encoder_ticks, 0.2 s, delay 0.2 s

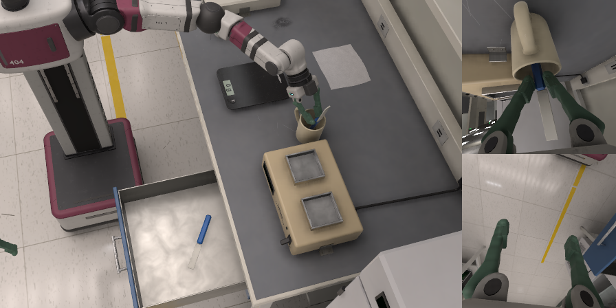R joints 53 6 63 12 -114 13, 562 -212 218, 0 0 -100, 0 100 0, 100. L joints 3 79 57 87 -45 -11, 389 745 272, 61 27 -74, -40 92 0, 16. Torso joints 732. Camera 1093 244 1530, -45 16 -88, 26 96 4
2648,2122,2769,2179,756,2199,100,2081,2947,2696,3033,1536,1921,16,732

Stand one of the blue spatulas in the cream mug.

2648,2122,2769,2179,756,2199,100,2094,2927,2680,3015,1539,1915,27,732
